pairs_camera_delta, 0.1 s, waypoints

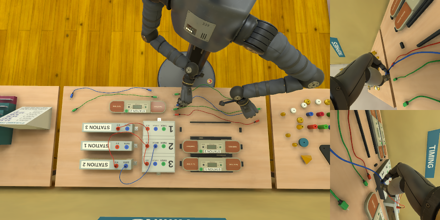R 84 -37 1181, -54 44 72, 36 89 -27, 0, tips 15 38 124, 16 60 126, 6 45 63, -10 43 55, -22 42 51. L 495 5 1178, 55 -6 84, -33 -93 15, 0, tips 15 -36 124, 16 -57 126, 7 -45 62, -10 -43 56, -22 -42 50. Base. Camera 1261, 0 -15 -99

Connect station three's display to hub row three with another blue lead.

R: position x=-15 y=+5 z=-20 rotation rx=-1.8 ry=+4.3 rz=+3.0 thumb thumb_x=+1 thumb_y=+12 thumb_z=-4 index index_x=+2 index_y=-15 index_z=-5 middle middle_x=+0 middle_y=+0 middle_z=+0 ring ring_x=+0 ring_y=+1 ring_z=+0 little little_x=+1 little_y=-1 little_z=+1 | L: position x=-22 y=+20 z=-17 rotation rx=-1.0 ry=-2.9 rz=+0.4 thumb thumb_x=+3 thumb_y=-14 thumb_z=-5 index index_x=+3 index_y=+15 index_z=-5 middle middle_x=+0 middle_y=+0 middle_z=+0 ring ring_x=+0 ring_y=+0 ring_z=+0 little little_x=+1 little_y=+1 little_z=+1 | base forward=+0 left=+0 turn_left=+0.0
